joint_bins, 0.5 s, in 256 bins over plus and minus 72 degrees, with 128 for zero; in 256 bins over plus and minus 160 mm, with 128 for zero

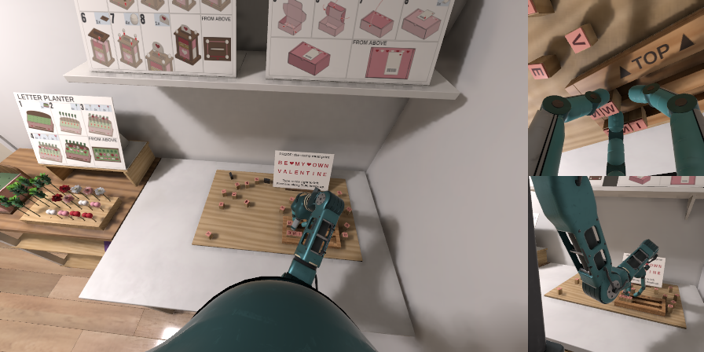R joints 24 17 96 36 -90 137, 487 -93 56, -5 12 -99, -87 -49 -2, 25, tips 0 -18 153, 22 13 152, -17 10 153. Torso joints 674. Base. Camera 106 7 785, 64 6 -76, 9 -100 0

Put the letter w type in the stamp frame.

128 127 128 129 129 128 18 128 124 128 128 128 128 124 130 129 128 128 128 128
